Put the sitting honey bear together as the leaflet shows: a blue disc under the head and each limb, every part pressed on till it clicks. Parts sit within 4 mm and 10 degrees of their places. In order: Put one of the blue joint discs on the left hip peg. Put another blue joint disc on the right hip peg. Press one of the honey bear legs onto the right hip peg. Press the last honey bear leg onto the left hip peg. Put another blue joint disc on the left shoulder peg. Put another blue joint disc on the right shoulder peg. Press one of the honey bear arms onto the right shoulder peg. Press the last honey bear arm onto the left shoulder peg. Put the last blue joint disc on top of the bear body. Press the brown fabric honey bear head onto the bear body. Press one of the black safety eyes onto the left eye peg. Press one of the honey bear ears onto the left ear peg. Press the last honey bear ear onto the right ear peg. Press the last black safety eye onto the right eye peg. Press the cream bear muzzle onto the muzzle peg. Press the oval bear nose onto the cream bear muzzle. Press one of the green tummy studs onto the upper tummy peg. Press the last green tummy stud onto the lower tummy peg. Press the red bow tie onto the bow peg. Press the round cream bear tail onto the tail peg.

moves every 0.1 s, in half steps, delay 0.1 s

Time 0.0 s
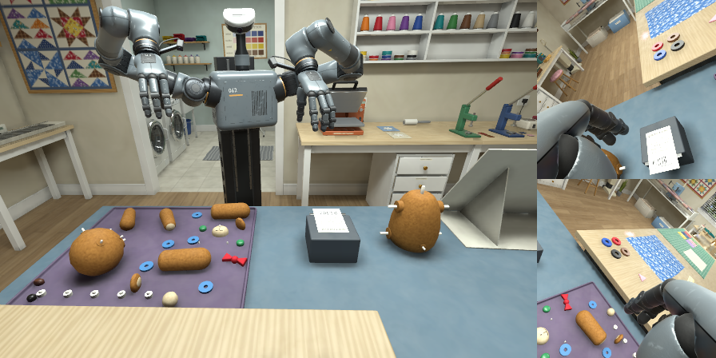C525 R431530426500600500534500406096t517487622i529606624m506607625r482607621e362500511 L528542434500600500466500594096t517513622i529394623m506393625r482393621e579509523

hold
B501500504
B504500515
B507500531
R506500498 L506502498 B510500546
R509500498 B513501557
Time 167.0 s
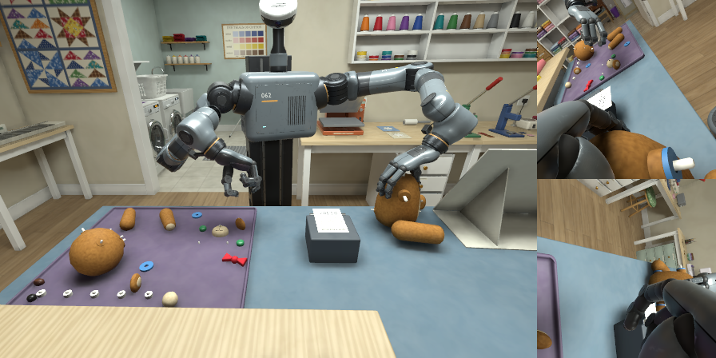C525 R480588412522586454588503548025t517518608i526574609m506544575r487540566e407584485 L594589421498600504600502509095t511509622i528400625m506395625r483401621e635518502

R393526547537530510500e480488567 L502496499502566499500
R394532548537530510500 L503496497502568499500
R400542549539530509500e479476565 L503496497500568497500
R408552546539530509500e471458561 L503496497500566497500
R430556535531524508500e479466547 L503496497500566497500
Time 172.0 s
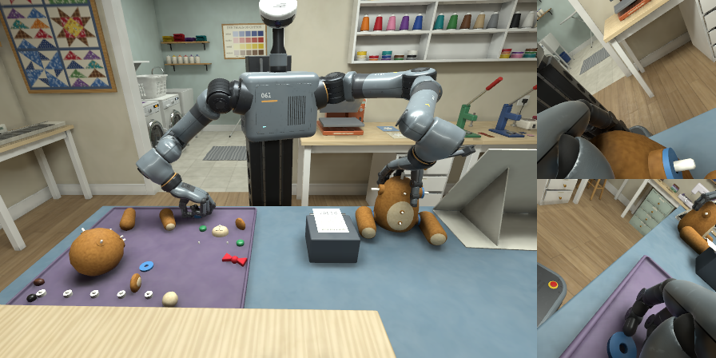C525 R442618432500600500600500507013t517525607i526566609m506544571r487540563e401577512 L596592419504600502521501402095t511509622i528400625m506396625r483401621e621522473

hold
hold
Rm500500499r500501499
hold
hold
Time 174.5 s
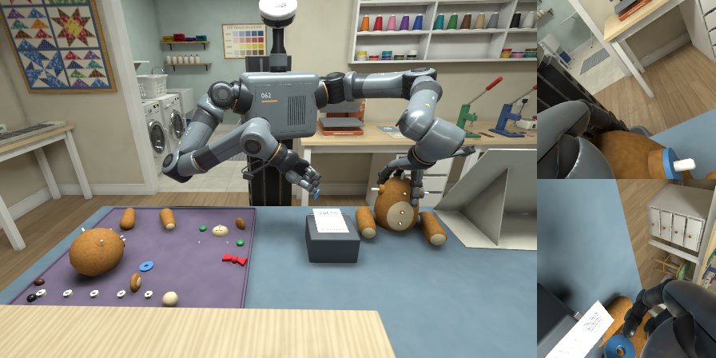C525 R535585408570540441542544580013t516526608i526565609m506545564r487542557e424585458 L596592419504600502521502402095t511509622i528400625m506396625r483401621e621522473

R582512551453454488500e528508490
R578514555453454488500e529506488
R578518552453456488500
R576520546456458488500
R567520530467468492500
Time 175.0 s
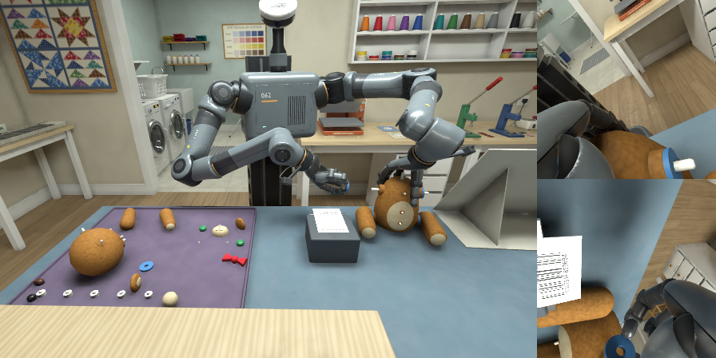C525 R559587422593509466516575565013t516526608i526565609m506545564r487542557e432586454 L596592419504600502521502402095t511509622i528400625m506396625r483401621e621522473

R553518516479480494500
R531512505490490498500
hold
R498502501500500500500
R498500501
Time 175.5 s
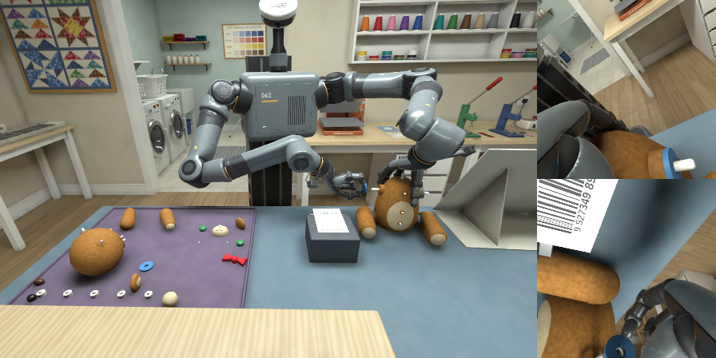C525 R571590427598500482509585552013t516526608i526565609m506545564r487542557e439586449 L596592419503600502521502402095t511509622i528400625m506396625r483401621e621522473

hold
Rt504512495m500500499r500501499
R502500499 Li496536501r502508501
R502500499500502500500 Lr502508501
Lr502508501
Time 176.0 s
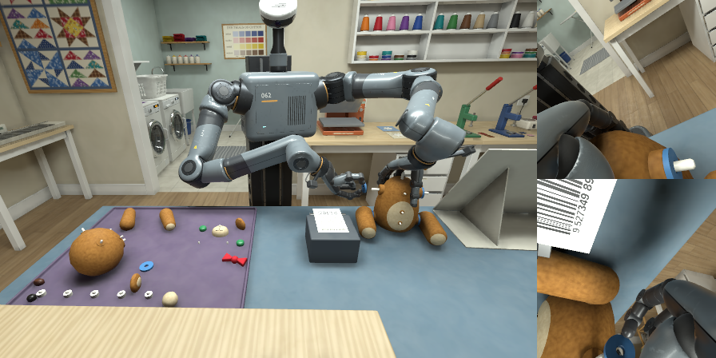C525 R571590427598500481510585552013t517526608i526565609m506545564r486543557e439586450 L596592419504600502521502402095t511509622i528400625m506396625r483401621e621522473

R500500500500502500500 Lr502508501
Lr502508501
R500500500500502500500 Lr502508501
Lr502508501
Lr502508501
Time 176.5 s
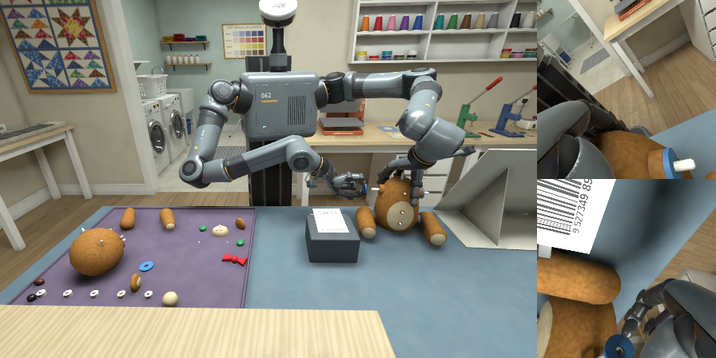C525 R571590427598500480511585552013t517526608i526565609m506545564r486543556e440586450 L596592419504600502521502402095t511509622i528400625m506396625r483401621e621522473

R502500499501502502500 Lt505448500r502508501
Lr502508501
R502500499500502500500 Lr502508501
Lr502508501
R500500500500502500500 Lr502508501
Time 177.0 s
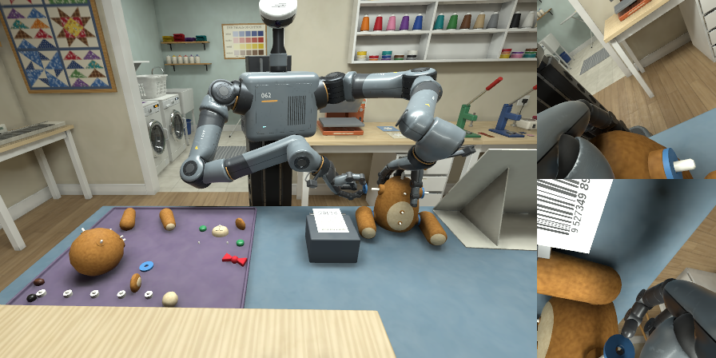C525 R571590426598501478511585552013t517526608i526565609m506545564r486543556e440587450 L596592419504600502521502402095t511509622i528400625m506396625r483401621e621522473

Lr502508501
R500498500 Lr502508501
R500498500500502500500 Lr502508501
Lr502508501
R502500499 Lr502508501
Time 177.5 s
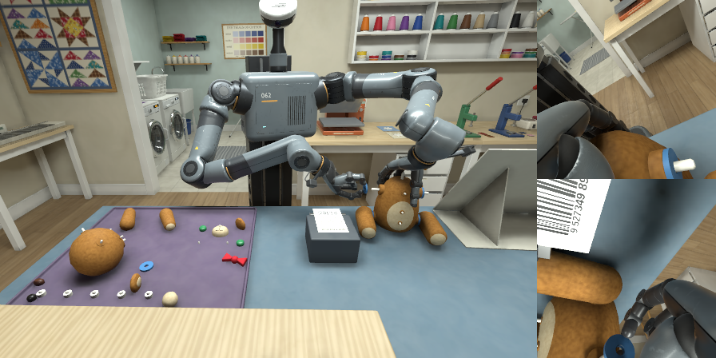C525 R571590426597501477512585552013t517526608i526565609m506545564r486543556e440587450 L596592419504600502521502402095t510509622i528400625m506396625r483401621e621522473

R502500499500502500500e507506505 Lr502508501
Lr502508501
R500500500500502500500 Lr502508501
Lr502508501
R500500500501502502500 Lr502508501
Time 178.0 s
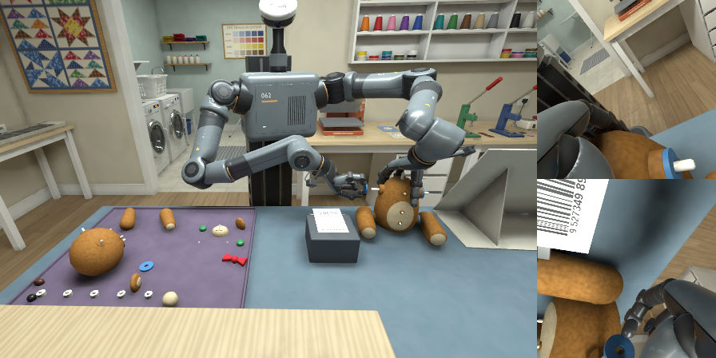C525 R572590426597501475512585552013t517526608i526565609m506545564r486543556e441588451 L596592419504600502521502402095t510509622i528400625m506396625r483401621e621522473

Lr502508501
R502498499 Lr502508501
R502498499498502501500 Lr502508501
Lr502508501
R500500500500502500500 Lr502508501
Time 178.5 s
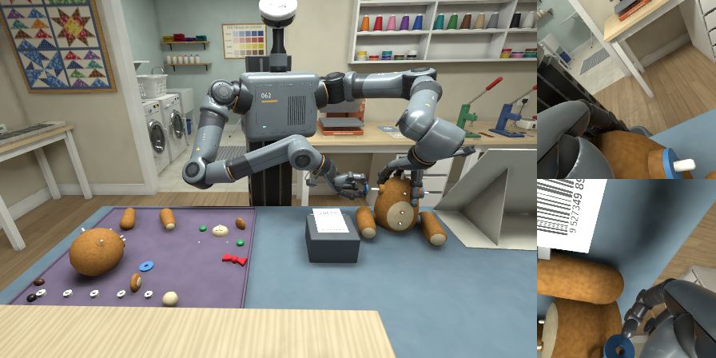C525 R572590425597502474512585552013t517526608i526565609m506545564r486543556e442588451 L596592419504600502521502402095t510509622i528400625m506396625r483401621e621522473

Lr502508501
Lr502508501
R502500499500502500500 Lr502508501
Lr502508501
R500500500500502500500 Lr502508501
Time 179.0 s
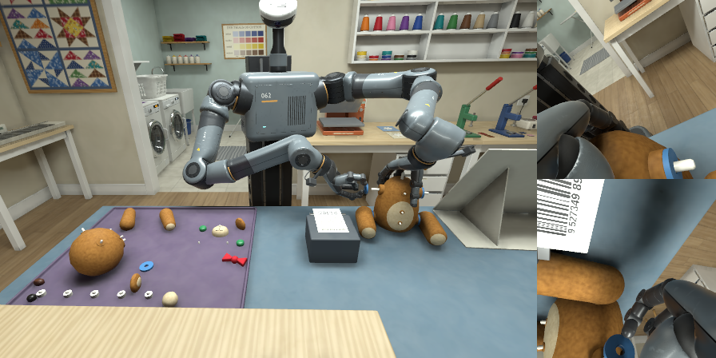C525 R572590425596502473513584552013t517526608i526565609m506545564r486543556e442588452 L596592419504600502521502402095t510509622i528400625m506396625r483401621e621522473

R500500500 Lr502508501
Lr502508501
R502500499500502500500 Lr502508501
Lr502508501
Lr502508501
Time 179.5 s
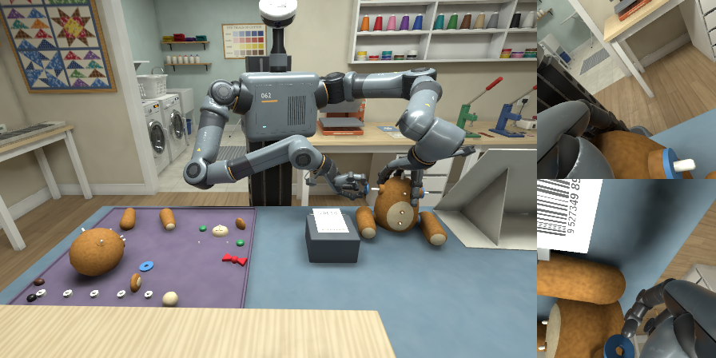C525 R572590425596502471514584552013t517526608i526565609m506545564r486543556e442589452 L596592419504600502521502402095t510509622i528400625m506396625r483401621e621522473

R500498500500502500500 Li496537500r502508501
Lr502508501
Lr502508501
R500500500501502502500t501512495 Lr502508501
R502500499 Lr502508501
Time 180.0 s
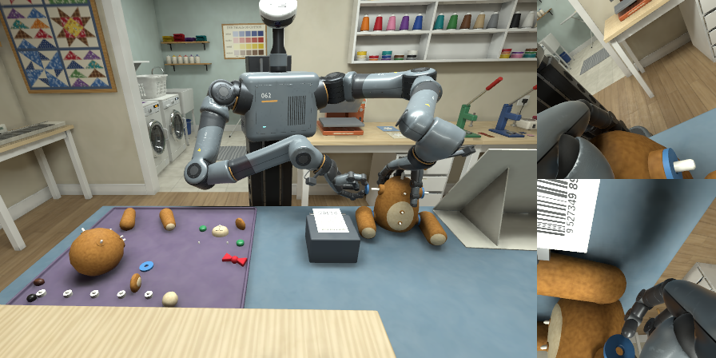C525 R572590425595502470514584552013t517526608i526565609m506545564r486543556e443589452 L596592419504600502521502402095t510509622i528400625m506396625r483401621e621522473

R502500499500502500500 Lr502508501
Lr502508501
Lr502508501
R500500500500502500500 Lr502508501
Lr502508501
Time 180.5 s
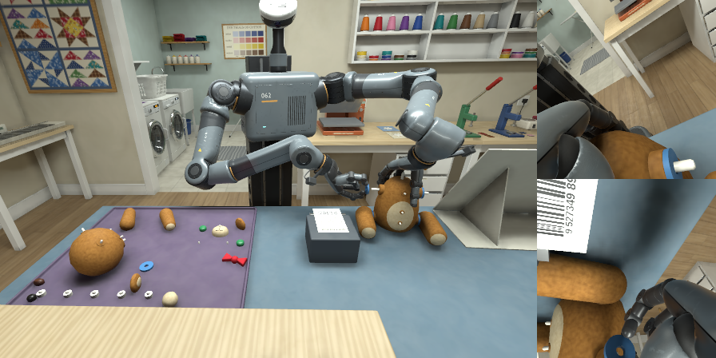C525 R572590424595503469514584552013t516526608i526565609m506545564r486543556e443589452 L596592419504600502521502402095t510509622i528400625m506396625r483401621e621522473

Lr502508501
R502500499500502500500 Lr502508501
Lr502508501
Lr502508501
R500500500501502502500 Lt505449500r502508501
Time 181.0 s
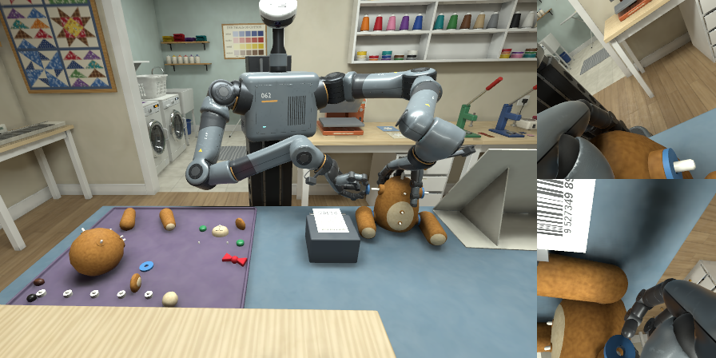C525 R573590424594503467515584552013t516526608i526565609m506545564r486543556e444590453 L596592419504600502520502402095t510509622i528400625m506396625r483401621e621522473

Lr502508501
R500498500500502500500 Lr502508501
Lr502508501
R503500500 Lt506449501r502508501
R504500499 Lr502508501
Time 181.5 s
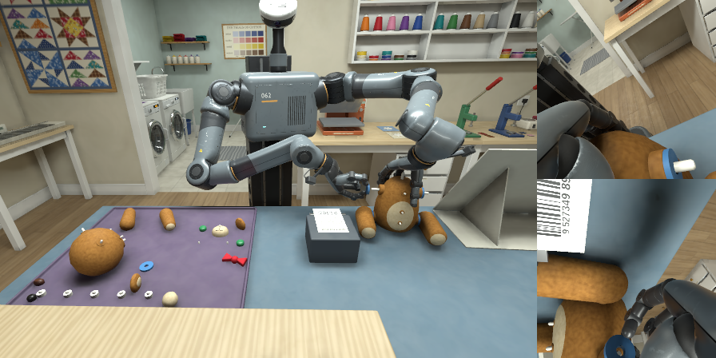C525 R573590424594504466516584552013t516526608i526565609m506545564r486543556e444590453 L596592419504600503520502402095t510510622i528401625m506396625r483401621e621522473

R506500500500502500500 Lr502508501
R507500502 Lr502508501
Lr502508501
R504500502 Li496536500r502508501
R504502502 Li496536500r502508501
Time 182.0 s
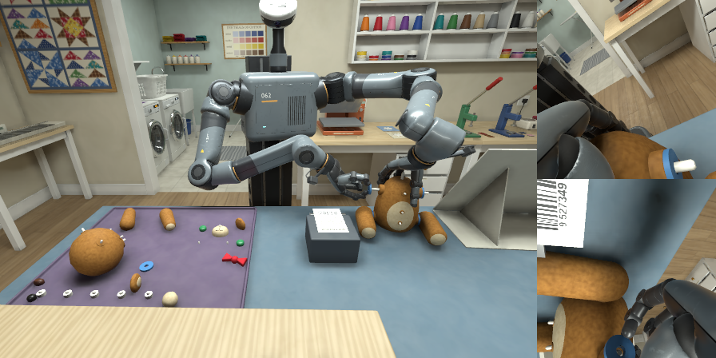C525 R574590424594504465516584552013t516526608i526565609m506545564r486543556e445590453 L596592419504600503520502402095t510510622i528401625m506396625r483401622e621522473

R504500502 Li496536500r502508501
R504500502 Li496536500r502508501
R504500499 Li496536500r502508501
R506500498 Li496536500r502508501
R506500498 Li496536500r502507501
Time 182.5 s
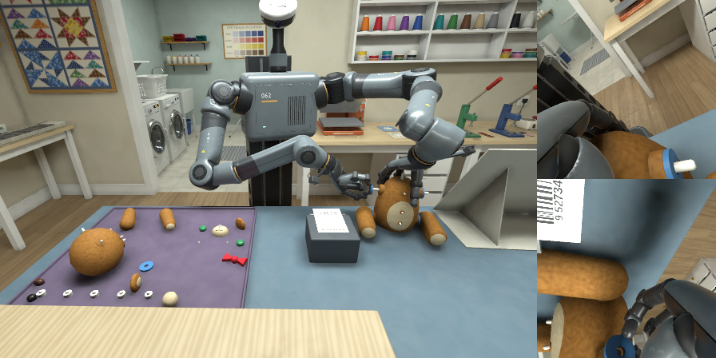C525 R575590424594504465516584552013t516526608i526565609m506545564r486543556e447590453 L596592419504600503520502402095t511510622i528401625m506396625r483402622e621522473

R507498499 Li496536500r502507501
R509498498 Li496536500r502507501
R512500498 Li496536500r502507501
R512500498t503512495 Li496536500r502507501
R509500498 Li496536500r502507501
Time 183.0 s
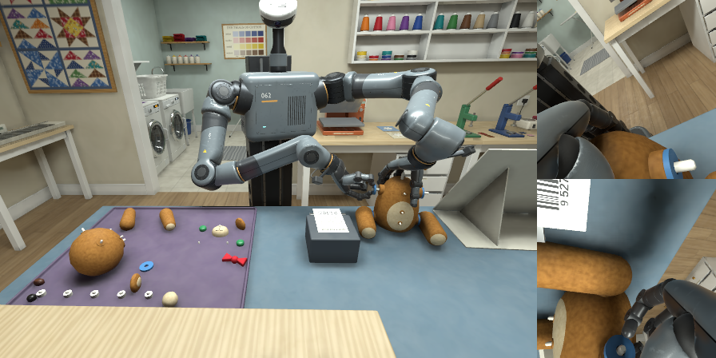C525 R578590424594504465516584552013t516526608i526565609m506545564r486543556e449590452 L596592419504600503520502402095t511510622i528401625m506396625r483402622e621522473

R507500499 Li496536500r503507501
R507500499 Li496537500r503507501
R507500499 Lr503507501
Re508502504 Lr503507501
R504500499 Lr503507501
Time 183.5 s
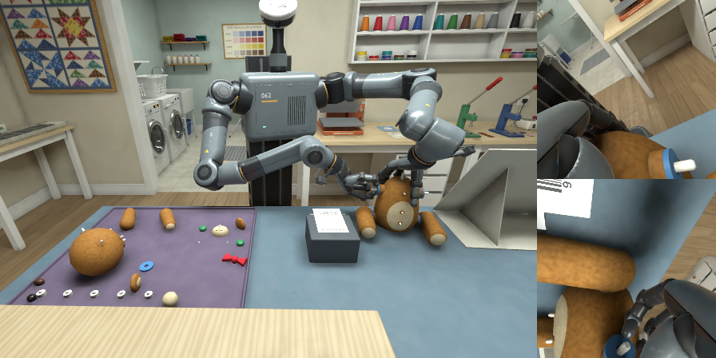C525 R580590423594504465516584552013t517526608i526565609m506545564r486543556e451590451 L596592419504600503520502402095t511510622i528401625m506396625r483402622e621522473

R504500499 Lr503507501
R500500500 L500496500500500500500r503507501
Lr503507501
Li496536500r503507500
Lt504448501i496536500r503507500
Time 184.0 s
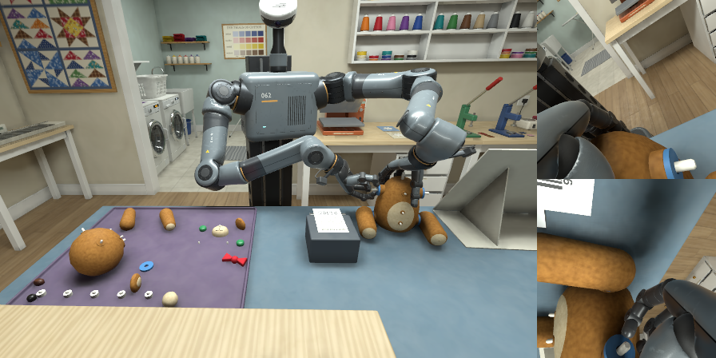C525 R580590423594504465516584552013t517526608i526565609m506545564r486543556e451590452 L596592419503600503521503402095t511510622i528401625m506397625r483402622e621522473

Li496536500r503507500
Li496536500r503508501
Rt503511496i499489495 Li496536500r503508501
Rt501505498i499495498 Li496536500r503508501
Rt500499500i500501500 Li496536500r503508501
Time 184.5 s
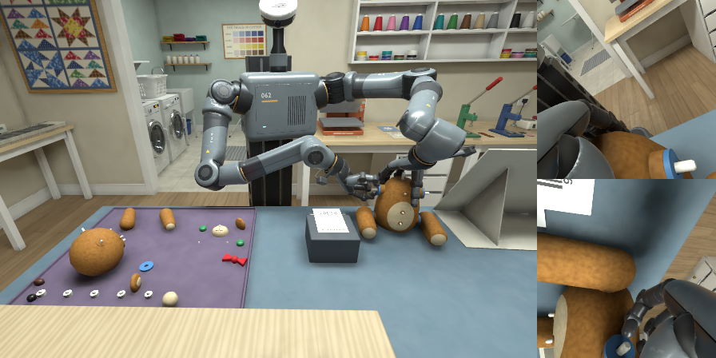C525 R580590423594504465516584552013t517526608i526565609m506545564r486543556e451590452 L596592419504600503521502402095t511510622i528401625m506397625r483402621e621522473

Li496536500r503508501
Rt500498500i500502500 Li496536500r503508501
Rt500496500i500505500m500499502r500499502 Li496536500r503508501
Rt500493501i501509500m500500506r500498506 Li496536500r503508501
R498498501t501495500m500500506r500497507 Li496536500r503507501
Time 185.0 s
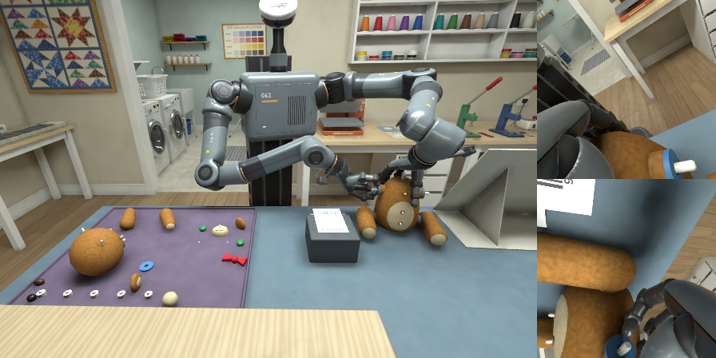C525 R580590423594504465516584552016t517523608i526567609m506545564r486543557e451590452 L596592419504600503521502402095t510510622i528401625m506397625r483402621e621522473

Rt500497499m500500506r500498506 Lt505449501i496536500r503507501
Rt500500499m500500505r500500504 Li496536500r503507501
Rt500500499m500499505r500500503 Li496536500r503507501
Li496536500r503507501
Li496536500r503507501
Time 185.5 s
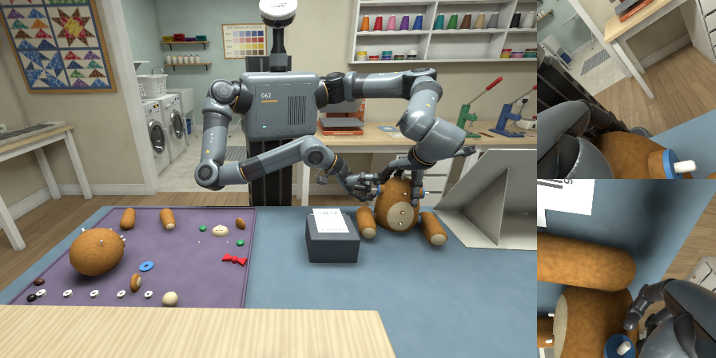C525 R580590423594504465516584552024t517518608i526574609m506544573r487540565e451590452 L596592419504600503521502402095t510510622i528401625m506397625r483402622e621522473

R484500506r500500501 Li496536500r503507501
R464498510 Lt506449501i496536500r503507500
R454498513 Li496536500r503507501
R454498513 Li496536500r503507501
R469498510 Li496536500r503507501
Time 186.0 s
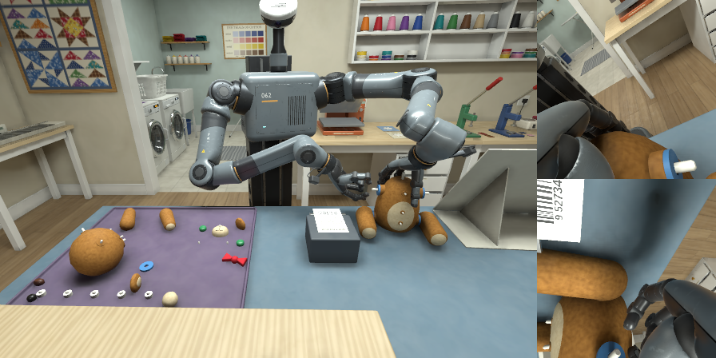C525 R574590425594504465516584552024t517518607i526574609m506543575r487540567e445590453 L596592419504600503521502402095t510510622i528401625m506397625r483402621e621522473

R490500503 Li496536500r503507500
Li496536500r503507500
R500500500 Li496536500r503507500
Li496536500r503508501
Li496536500r503508501
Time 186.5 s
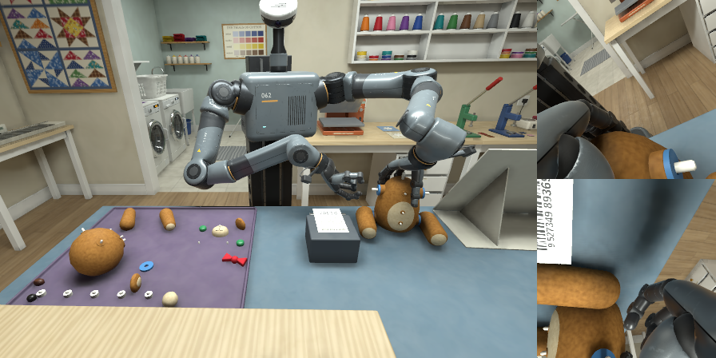C525 R570590426594504465516584552024t517518607i526574609m506543575r487540567e441590455 L596592419504600503521502402095t511510622i528401625m506397625r483402621e621522473

Li496536500r503508501
R498500501 Li496536500r503508501
Li496536500r503508501
Li496536500r503508501
Li496536500r503508501
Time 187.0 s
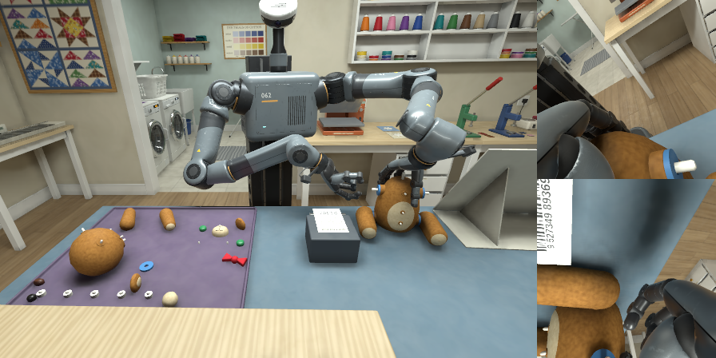C525 R570590426594504465516584552024t517518607i526574609m506543575r487540567e441590455 L596592419504600503521502402095t511510622i528401625m506397625r483402621e621522473

Li496536500r503507501
Li496536500r503507501
Rt500497505i500505506m500501506 Li496537500r503507501
Rt500488513i501516514m500509527 Li496537500r503507501
Rt500476515i502526514m500535545 Li496537500r503507501
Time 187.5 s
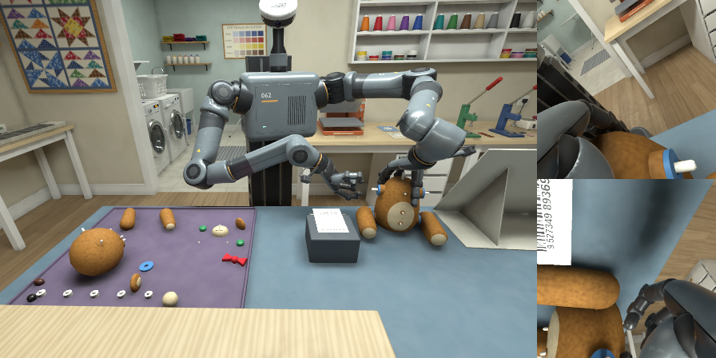C525 R570590426594504465516584552025t517518608i527576611m506544576r487540567e441590455 L596592419504600503521502402095t511510622i528401625m506397625r483402622e621522473

Rt500473509i502524507m500559541 Li496536500r503507500
Rm500548522 Li496536500r503507500
Ri500505498m500529503 Li496536500r503507500
Rt500497499m500513499 Li496537500r503508501
Ri500502499 Li496537500r503508501
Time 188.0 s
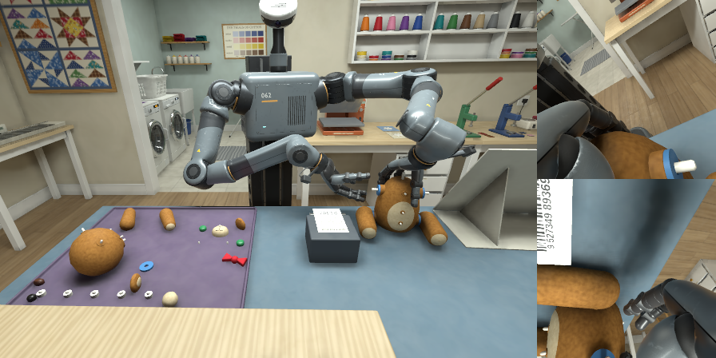C525 R570590426594504465516584552096t517489622i529604624m506600625r487540567e441590455 L596592419504600503521502402095t511510622i528401625m506397625r483402621e621522473

Rm500504500 Lm500519500r503508501
R497498503t500507502i500501500m500498500 Li496536500r503508501
R477498501504504502500t500513502i500496500m500492500e485502510 Li496536500r503508501
R451496497511510504500t500517501i499490500m500488500e467502520 Li496537500r503508501
R420494489519516507500i499489500m500488500e445498525 Lt505449501i496537500r503508501
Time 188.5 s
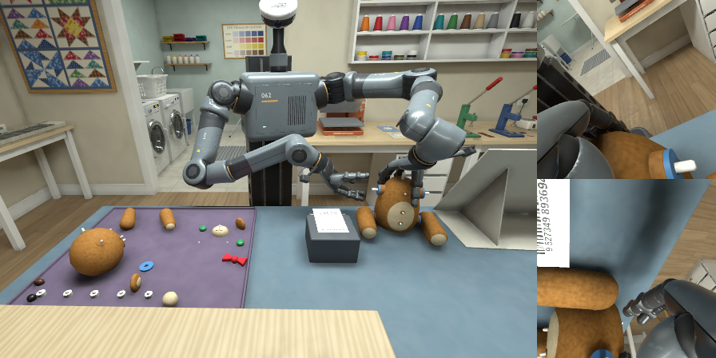C525 R568590426593505464516584552093t517493623i529601625m506604625r487540567e440590456 L596592419504600503521502402095t511510622i528401625m506397625r483402621e621522473

R398492479526522509500t500509499i499490499m500488500e432490529 Lr503508501
R389492471531526508500t500505500i500497500m500490500e427484531 Li496536500r503507501
R386490465531528508500i500496500m500495500e427478531 Li496536500r503507501
R386490465529526509500i500497500m500497500e432474531 Li496537500r503507501
R386492465529526509500m500498500e436472533 Li496537500r503507500
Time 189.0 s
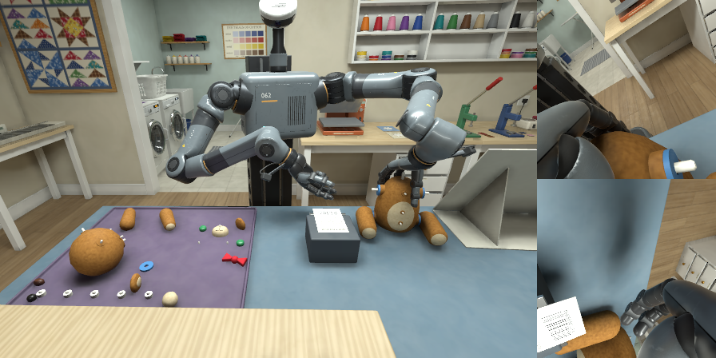C525 R541589420583522448523570567063t517508623i527589625m506587625r487540567e422587464 L596592419504600503521502402095t511510622i528401625m506397625r483402622e621522473

R385492466529526509500i500498500e440470535 Li496537500r503507500
R386492468529526509500e446470535 Li496537500r503507500
R385492469529526509500e452472536 Li496537500r503508501
R383492471529526509500e457474536 Li496537500r503508501
R381492475531526508500e463476537 Li496537500r503508501
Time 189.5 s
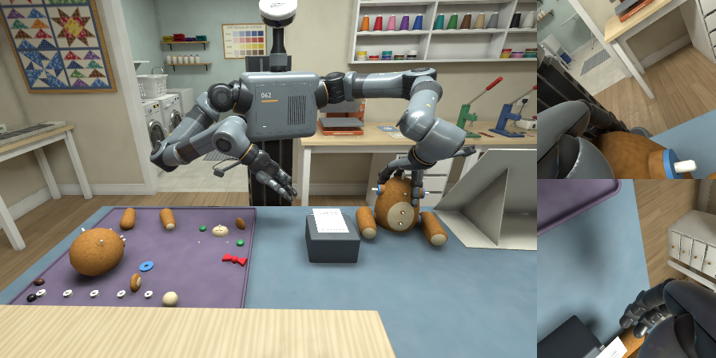C525 R509587411566544439536553577060t517509624i527585625m506585625r487540567e406579474 L596592419504600503521502402095t511510622i528401625m506397625r483402621e621522473

R381492478531526508500e469476534 Li496537500r503508501
R381494480529526509500e475478532 Li496537500r503508501
R379494484529526509500 Li496537500r503508501
R382496490531528508500 Li496537500r503508501
R379496493532528510500 Li496537500r503507501
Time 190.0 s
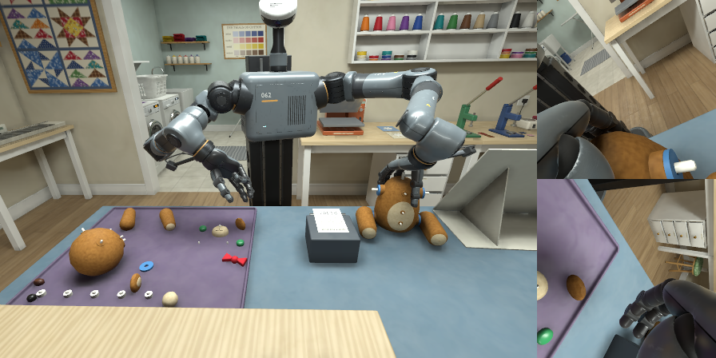C525 R475586406548565441551534579060t517509624i527585625m506585625r487540567e398573484 L596592419504600503521502402095t511510622i528401625m506397625r483402621e621522473

R378498496530526511500 Li496537500r503507501
R379498500530528511500 Li496537500r503507501
R382500506532528510500 Li496537500r503507500
R379502509532528510500e476460518 Li496537500r503507500
R378504514532528510500e470442517 Li496537500r503507500
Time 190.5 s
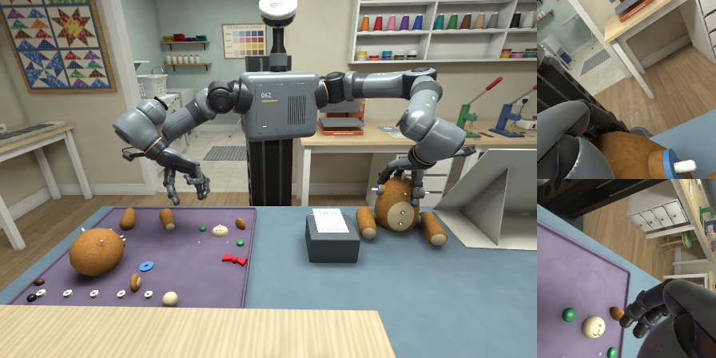C525 R442586407527584453569517571060t517509624i527585625m506585625r487540567e393567490 L596592419504600503521502402095t511510622i528401625m506397625r483402622e621522473

R378504517533528511500e467426520 Li496537500r503508501
R383506520533528511500e473428512 Li496537500r503508501
R383510523533530511500e478426508 Li496537500r503508501
R389518524535532510500e484434500 Li496537500r503508501
R394524524536532511500e489436491 Li496537500r503508501
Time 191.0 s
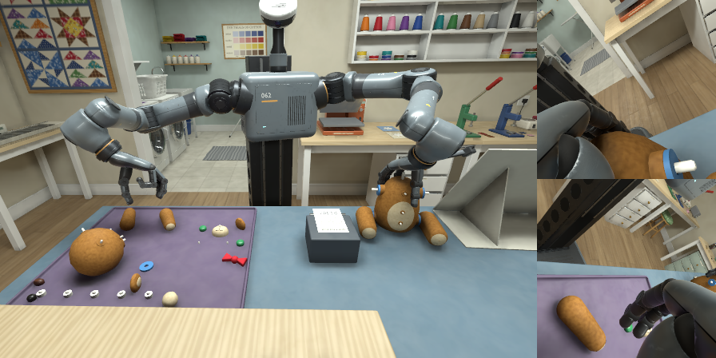C525 R409588413510597477585504553060t517509624i527585625m506585625r487540567e386549495 L596592419504600503521502402095t511510622i528401625m506397625r483402621e621522473

R416530519530526511500e494454481 Li496537500r503508501
R448532513521518509500e499478483 Li496537500r503508501
R472524508512510505500 Li496537500r503507501
Li496537500r503507501
Li496537500r503507501
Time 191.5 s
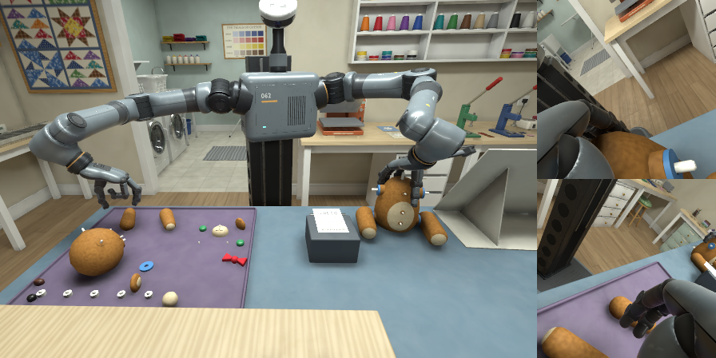C525 R389596419500600500594500535060t517509624i527585625m506585625r487540567e384539491 L596592419504600503520502402095t511510622i528401625m506397625r483402622e621522473

Li496537500r503507500
Li496537500r503507500
Li496537500r503507500
Li496537500r503508501
R500502500 Li496537500r503508501
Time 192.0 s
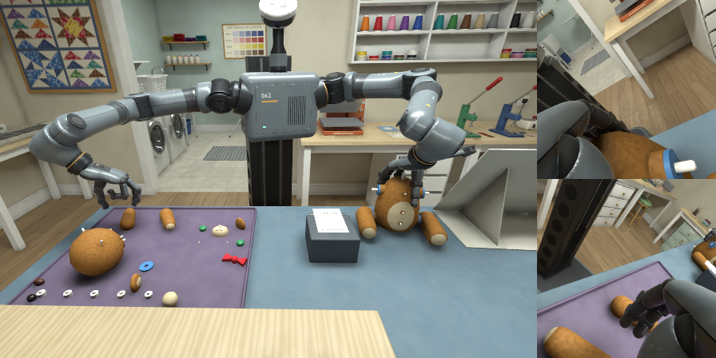C525 R389596419500600500594500535060t517509624i527585625m506585625r487540567e384539491 L596592419504600503521502402095t511510622i528401625m506397625r483402621e621522473

Li496537500r503508501
R500500500 Li496537500r503508501
Li496537500r503508501
Li496537500r503508501
R504508502 Li496537500r503508501
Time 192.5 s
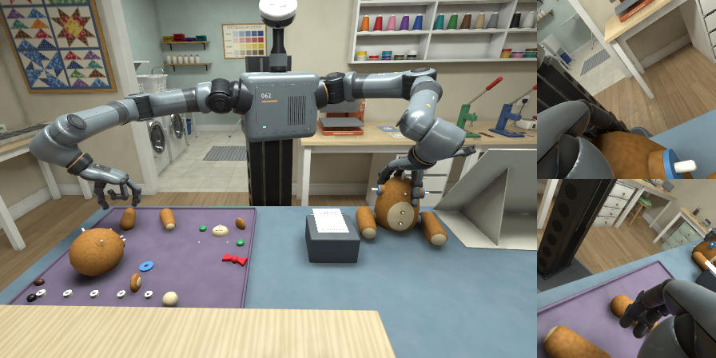C525 R389596418500600500594500535060t517509624i527585625m506585625r487540567e384539491 L596592419504600503521502402095t511510622i528401625m506397625r483402621e621522473

R511530501 Li496537500r503508501
R514550501 Li496537500r503507501
R508556501 Li496537500r503507501
R503552500 Li496537500r503507501
R501538502 Li496537500r503507500
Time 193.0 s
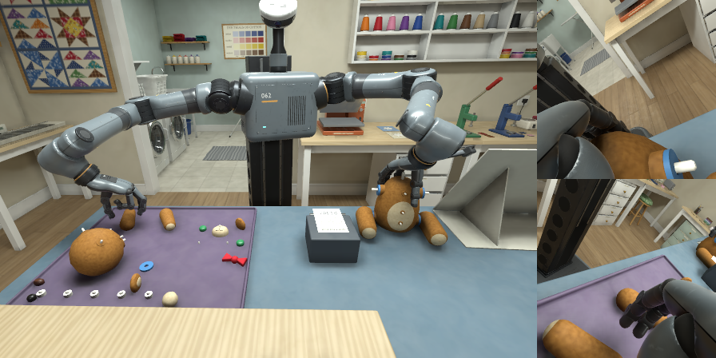C525 R392605418500600500594500535060t517509624i527585625m506585625r487540567e385542491 L596592419504600503521502402095t511510622i528401625m506397625r483402622e621522473

R500522500 Li496537500r503507500
Li496537500r503507500
Li496537500r503508501
Li496537500r503508501
Li496537500r503508501
